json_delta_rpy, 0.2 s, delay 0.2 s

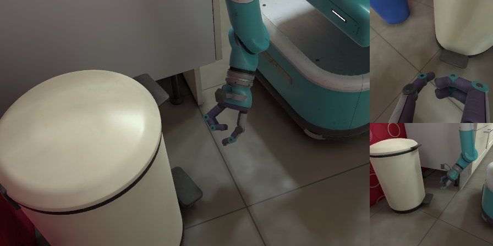R 459 140 170, 53 44 -73, 58 -81 -8, 0, tips 0 0 122, 10 12 91, -10 12 91. Camera 726 658 962, -21 -60 -78, -89 44 -10

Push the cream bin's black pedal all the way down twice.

{"arm": {"position": {"x": 18.6, "y": -9.8, "z": -14.4}, "rotation": {"roll": -0.3, "pitch": -1.6, "yaw": -4.7}, "index": {"index_x": 0.0, "index_y": -1.2, "index_z": -0.5}, "middle": {"middle_x": 0.0, "middle_y": -1.2, "middle_z": -0.5}}}
